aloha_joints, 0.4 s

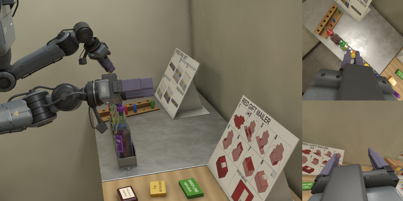R joints -33 29 2 133 22 -14 -8, 459 -365 464, 99 -13 3, -13 -87 47, 94. L joints -16 13 12 132 2 -90 28, 406 402 335, 44 30 -85, 56 -83 0, 15. Torso joints 634. Base. Camera 315 -1421 788, 13 94 -32, 98 -17 -9
[-0.276, 0.231, 0.202, 2.297, 0.035, -1.566, 0.494, 0.16, -0.579, 0.504, 0.031, 2.329, 0.390, -0.253, -0.134, 1.00, 0.634, 0.000, 0.000, 0.000]

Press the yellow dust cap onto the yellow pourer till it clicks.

[-0.226, 0.433, -0.109, 2.321, 0.013, -1.629, 0.819, 0.00, -0.580, 0.505, 0.032, 2.329, 0.390, -0.253, -0.133, 1.00, 0.634, 0.000, 0.000, 0.000]
